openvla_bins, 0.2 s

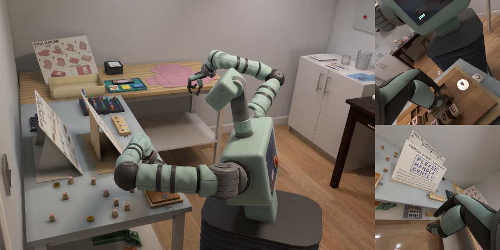R 32 -154 1825, -5 89 44, -95 -18 24, 10, tips 13 23 104, 13 55 105, 5 36 62. L -106 242 1575, -7 95 30, -92 6 -39, 3, tips 14 -28 104, 13 -51 105, 5 -37 56. Base. Camera 970, 5 -90 -44

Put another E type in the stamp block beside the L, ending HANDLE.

128 128 128 128 128 128 34 128 128 128 128 128 128 128 128 128 127 131 127 143 131 123 1 128 128 128 128 128 128 128 128 128 128 128 128
